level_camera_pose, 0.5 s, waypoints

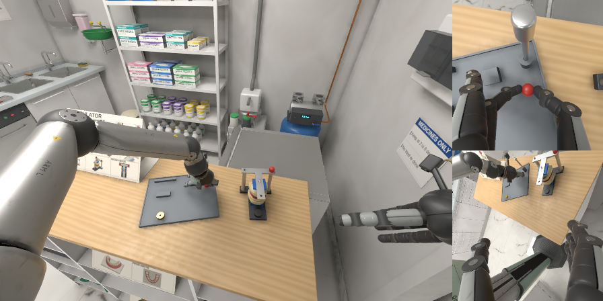R 261 331 197, -57 74 35, 82 52 23, 126, tips 0 -75 145, 23 74 147, 0 74 147, -23 74 147. L -88 648 577, 6 90 43, 98 2 -18, 16, tips 0 18 144, 23 -85 143, 0 -16 146, -23 -89 140. Base. Camera 696, 0 62 78, 100 0 0
R565583299443574535582552523126t500500500i500500500m500500500r500500500 L478662394506590543598502482016t500500500i500500500m500500500r500500500 B500500500

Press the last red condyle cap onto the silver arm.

L478661394505590543598502482001t500487495i500495497m500520492r500504502
